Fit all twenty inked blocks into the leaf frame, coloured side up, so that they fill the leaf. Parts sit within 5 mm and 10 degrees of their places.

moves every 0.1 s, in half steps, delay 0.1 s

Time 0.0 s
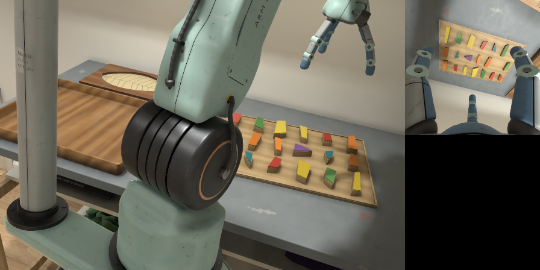C531 R582570455500600499413500549142t500418647i571541647m429541647e529488390

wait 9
R499502497500502500500t500501500i499500500m501500500
R495510487500510500500t500512500i490494500m510494500
R488522475500520500500
R481538457500536500500t500510499i491495499m509495499
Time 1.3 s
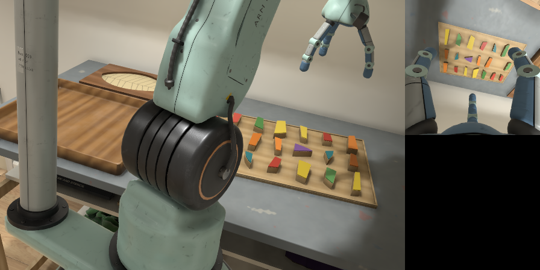C531 R581572452500600499417500556128t500428647i562536647m438536647e528487388

R474550443500548500500t500507499i491495499m509495499
R469558432500554500500t500506500i490495500m510495500
R468566427500558500500t500505500i490494500m510494500
R467574424500562500500t500506500i489494500m511494500
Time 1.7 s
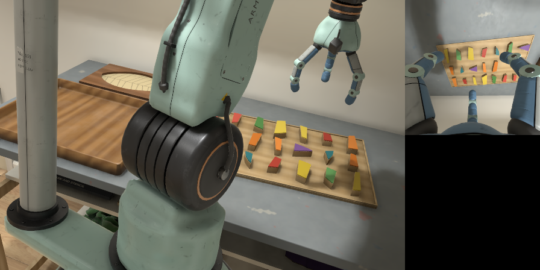C531 R575585438500600500445500584106t500436647i552530647m448530647e523483381

R467574428500560500500t500507500i490494500m510494500
R471572433500554500500t500508500i490494500m510494500
R475566441500546500500t500508500i490494496m510494496
R481556457500536500500t500509500i490494492m510494492
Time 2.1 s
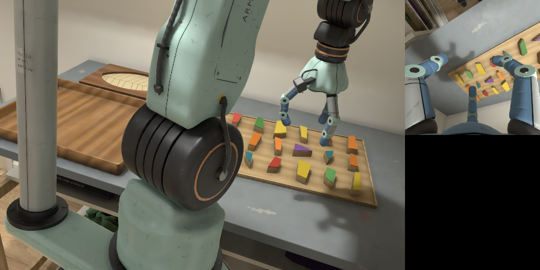C531 R568601424500600500483500599081t500445646i539523646m461523646e521482377

R486544471500524500500t500509500i488493487m512493487
R493528483499514502500t500510498i496497494m504497494
R496516492499506502500t500512493i496498494m504498494
R499508497t500512490i498499497m502499497
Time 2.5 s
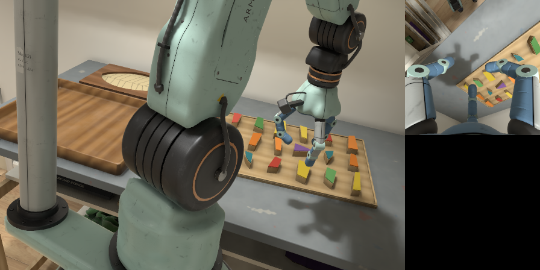C531 R566607419500600500496500600057t500458644i530517635m470517635e522482378

R500506500t500511490i499500500m501500500
Rt500510497i492495496m508495496
Rt500498502i499500499m501500499
R500500500t500499500
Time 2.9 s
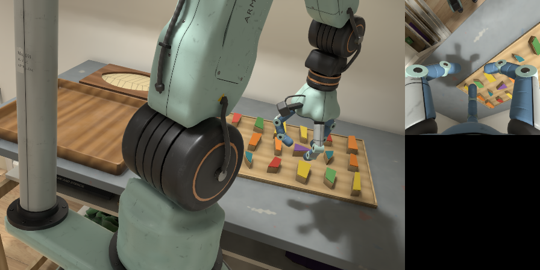C531 R566608419500600500495500600041t500469637i524514632m476514632e523482379

Rt500499497
Rt500501496
Rt500501497i501500500m499500500 B501502501
B503507503
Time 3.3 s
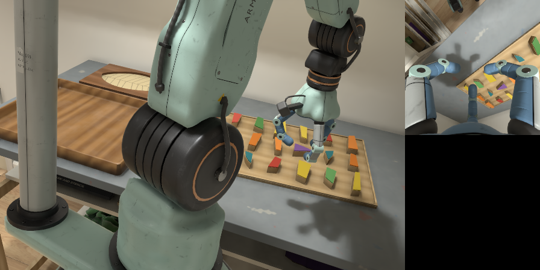C531 R566608419500600500495500600047t500468634i527516632m473516632e523482379

B504512505
B506517507
B508522508
B510526510
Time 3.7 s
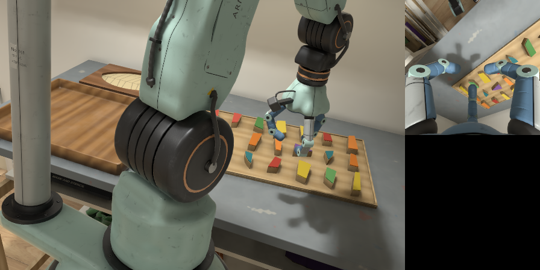C531 R560608426500600500493500600047t500468633i527516632m473516632e518482385

B511529511
B511532513
B512534514
B513536514
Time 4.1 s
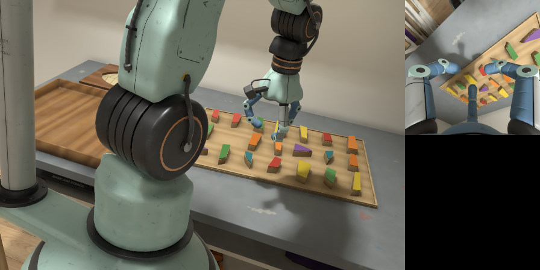C531 R548608439500600500490500599047t500468633i527516632m473516632e507482396

B513537514
B513537515
B513537515
B513536515
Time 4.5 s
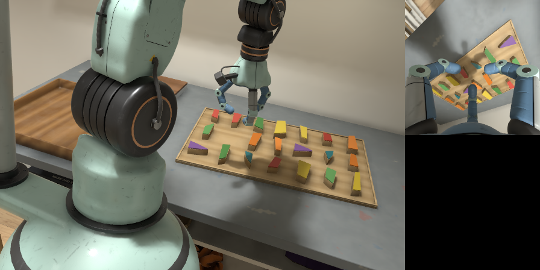C531 R533608454500600500485500599047t500468633i527516632m473516632e494482409

B513535514
B512532513
B510529511
B509526510
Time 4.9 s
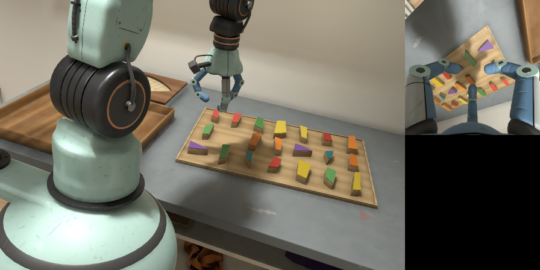C531 R520608466500600500481500598047t500468633i527516632m473516632e483482420

B508522509
B507517507
B505513505
B503508503
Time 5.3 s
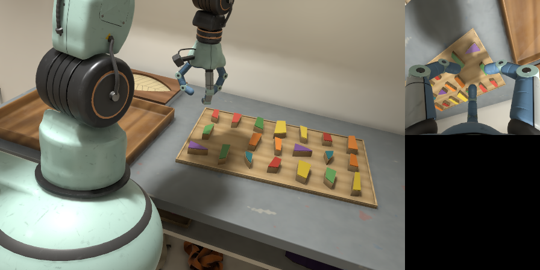C531 R512608473500600500479500598047t500468633i527516632m473516632e476482426

hold
hold
hold
hold
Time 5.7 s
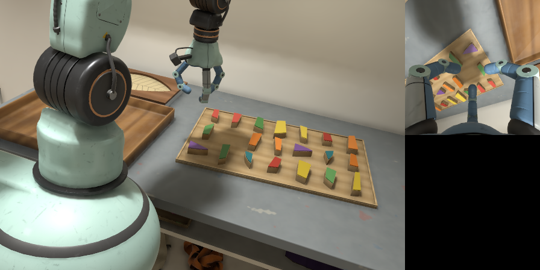C531 R511608473500600500479500598047t500468633i527516632m473516632e475482426

hold
R500518500
R501538498500502500500
R501564498500504500500
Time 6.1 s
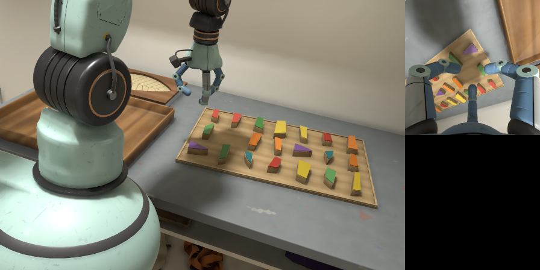C531 R511612473500600500480500598047t500468633i527516632m473516632e477483429

R501582498500504500500
R501594498500504500500
R501592498501504498500
R499578497501504498500
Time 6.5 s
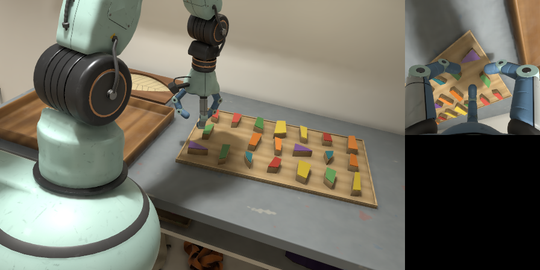C531 R511631473499600499483500598047t500468633i527516632m473516632e486491442

R499562497
R499540497
R500520500
R500510500
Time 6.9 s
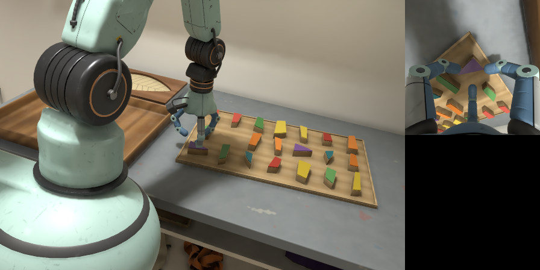C531 R511640473500600500483500599047t500468633i527516632m473516632e491497448

R500506500500502500500
R500504500
hold
hold
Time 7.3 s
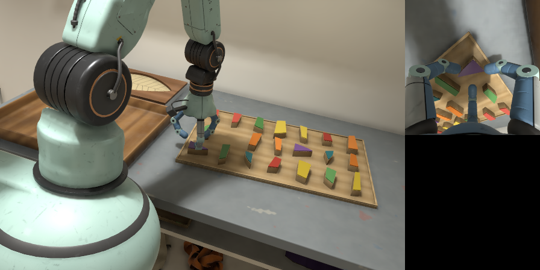C531 R511641473500600500484500599047t500468633i527516632m473516632e491498449

hold
R497506501t500504499i496498500m504498500
R496514499
R496518499t500503500i496498500m504498500
R498518499i500499500m500499500
R500516500t500504499i496498498m504498498
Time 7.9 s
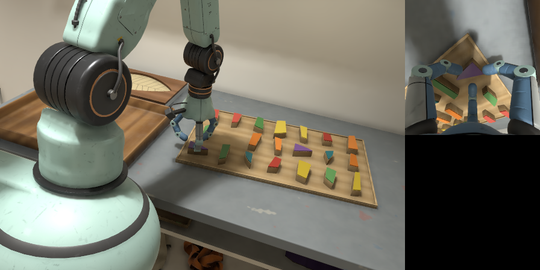C531 R510644473500600500484500599039t500472632i523514632m477514632e493500451

R500512500t500501500i500499500m500499500
R500508500t500503498i495498498m505497498
Rt500500501i501500501m499500501
Ri501501501m499501501
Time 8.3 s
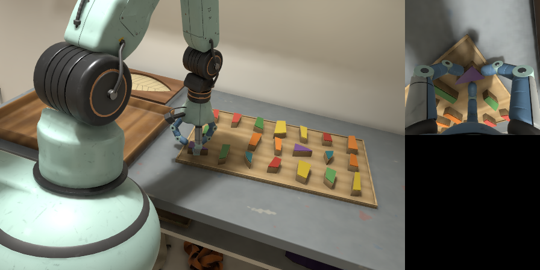C531 R511647473500600500484500599033t500475632i521512631m479512631e494501453

Rt500499501
Rt500505500i496498501m504498501
Ri496498500m504498500
Rt500505500i496497500m504498500
Rt500504500i495497500m505497500
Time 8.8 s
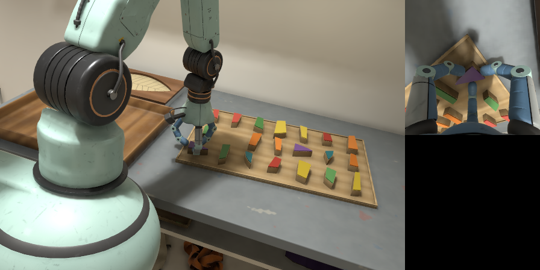C531 R511647473500600500484500599028t500478633i519511633m481511633e494501453

Rt500498500i499500500m501500500
Rt500500499i497498498m503498498
R500500500t500502497i495497496m505497496
hold
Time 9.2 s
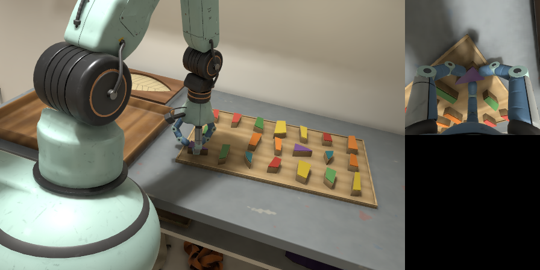C531 R511647473500600500484500599026t500478632i518510632m482510632e493501453

Rt500504498i495497497m505497497
hold
hold
R500492500
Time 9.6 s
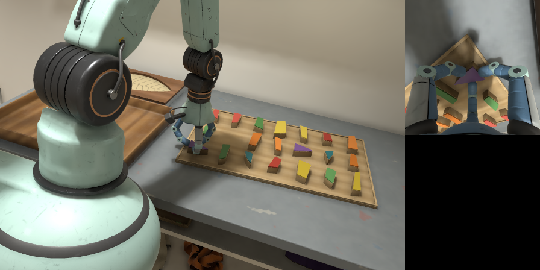C531 R511646473500600500484500599025t500479632i517510632m482510632e493501453

R500480500
R500470500
R499464502
R493464517498498499500
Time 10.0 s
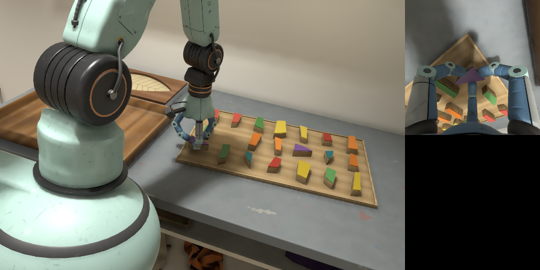C531 R510641473500600500484500599025t500479632i517510632m482510632e491497449

R485464539500494500500
R474458565500492500500
R468450585500492500500
R462466598500490500500
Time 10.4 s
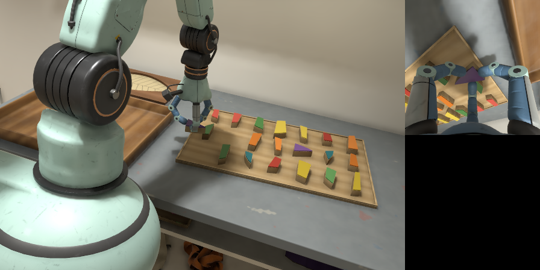C531 R506631486501600499479501598025t500479632i517510632m482510632e484494448

R460488604500488500500
R458500610500488500500
R458502610502490501500i496497498m505496497
R458500610502490501500
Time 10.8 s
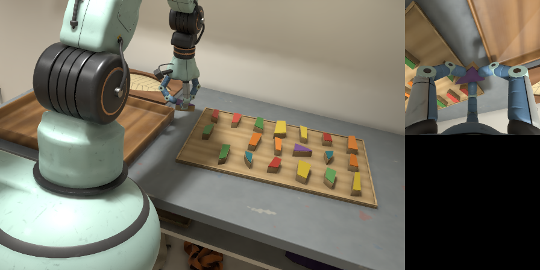C531 R497630509501600499471501596025t500479632i517510632m482510632e480500458

R459500608502488501500
R459500608502488501500
R459500608502490501500
R459500608502488501500
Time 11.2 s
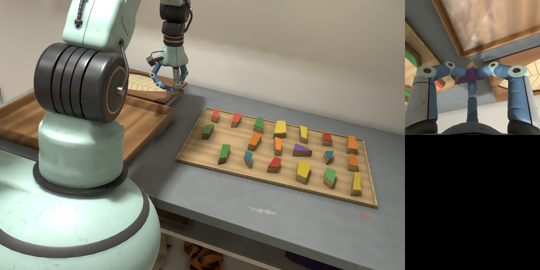C531 R488630532501600499464502593025t500479632i517509632m482510632e476510469

R460502604502488501500
R464506594502490501500
R469510580502492501500
R476516563503494499500
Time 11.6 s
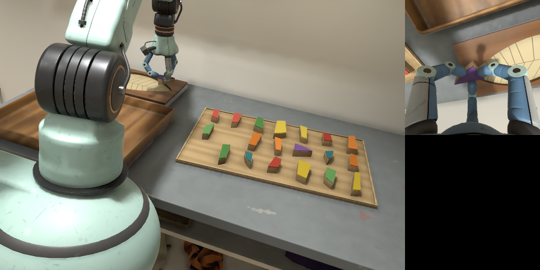C531 R481631553500600498456502590025t500479632i517509632m482510632e472524480

R484522545501496498500i497499499m504496498
R491522523
R495520511502498501500i498500499m503496498
R499514504t500503499
